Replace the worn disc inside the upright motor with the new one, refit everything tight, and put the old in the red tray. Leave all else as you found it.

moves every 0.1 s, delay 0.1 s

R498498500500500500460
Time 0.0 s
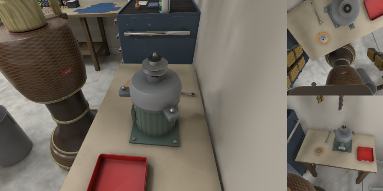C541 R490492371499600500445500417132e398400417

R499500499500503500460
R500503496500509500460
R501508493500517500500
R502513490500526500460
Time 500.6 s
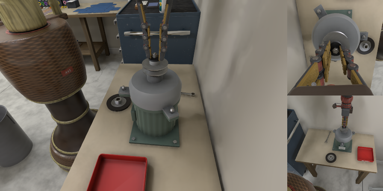C541 R503545346500600500400500500020e425423395

R499499500499440500500
R498499500500440500500
R498498500500439500500
R498498499500439500500
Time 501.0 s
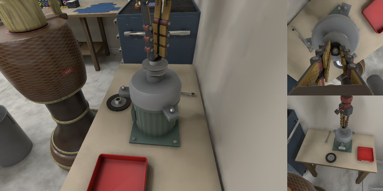C541 R503545346500600500435500424020e425423395

R498498500500440500500
R498499500500440500500
R499498500499440500500
R499498500499439500500
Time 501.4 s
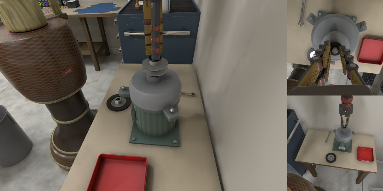C541 R503545346500600501517501401020e425423395

R499498500499439500500
R498499500500440500500
R498498500500440500500
R498498500500440500500
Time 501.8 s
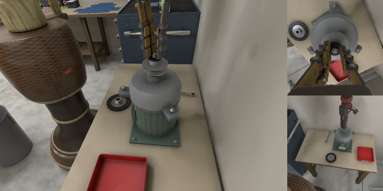C541 R503545346500600500586500450020e425423395

R499498500500448500489
R498499500500471500500
hold
R498498500500499500500
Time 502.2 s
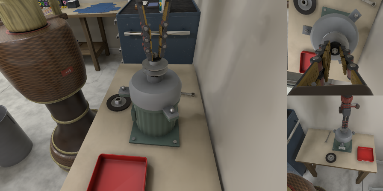C541 R503545346500600500599500516020e425423395

hold
hold
hold
R499498500500500499497
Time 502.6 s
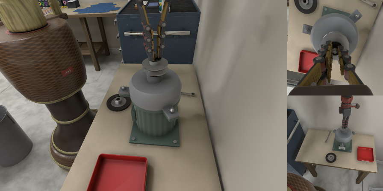C541 R503545346500600500599500517012e425423395

R499498500500509499500
R499498500500531500500
R499498500500551500500
R498498500500559500500
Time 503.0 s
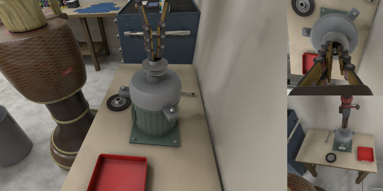C541 R503545346500600500600500498011e425423395

R498498500500561500500
R498498500501561500500
R498498500501560499500
R499498500500560499500
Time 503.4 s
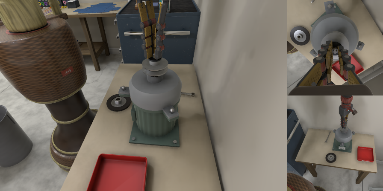C541 R503545346500600500563500423011e425423395

R499498500500561500500
R499498501501561500500
R499498501501560499500
R499498501500560499500
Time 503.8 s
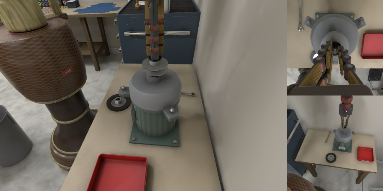C541 R503545346500600500481500402011e425423395

R499498500500561500500
R499498500501561500500
R499498500501560499500
R499498500500560499500
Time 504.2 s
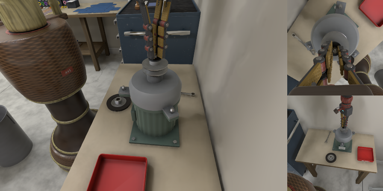C541 R503545346499600500413499451011e426423395

R499498500500561499500
R500498500500561499500
R500498500500560499500
R499498500500560499500
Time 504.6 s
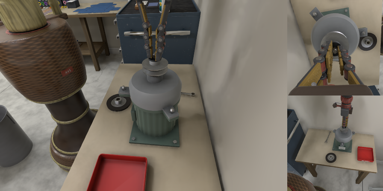C541 R503545346500600500407500536011e425423395

R499498500500560499500
R499498500500561499500
R499498500500561499500
R499498500500560499500
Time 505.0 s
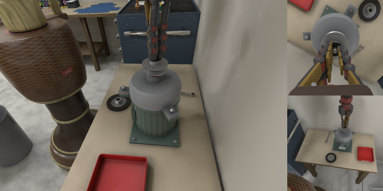C541 R503545346500600500467500594011e425423395

R499498500500551500500
R499498499500529500500
R499498500500510499500
hold
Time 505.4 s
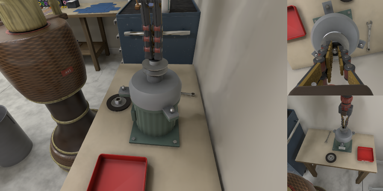C541 R503545346499600500534500594011e426423395

hold
R499498499500499500509
R499497499
hold
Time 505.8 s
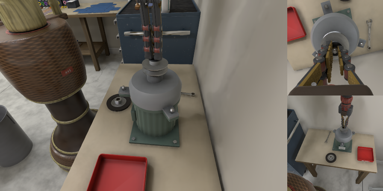C541 R503545346500600500535500594011e425423395

hold
hold
hold
R498499501500491500500
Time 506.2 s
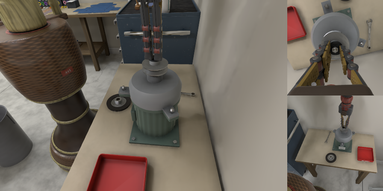C541 R503545346500600500535500594020e425423395

R498499500500468500500
R498498500500449500500
R498498500500440500500
R498498500500439500500
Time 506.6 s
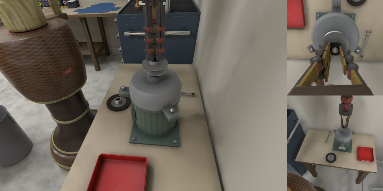C541 R503545346500600500496500600020e425423395

R498499500500439500500
R499498500500439500500
R499498500500438500500
R499498499500438500500
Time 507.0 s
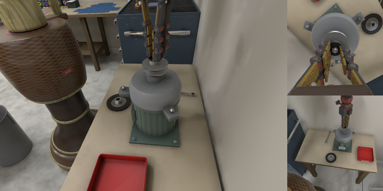C541 R503545346500600500420500560020e425423395

R498499499500439500500
R498498500500439500500
R498498500499439500500
R498498500499438500500
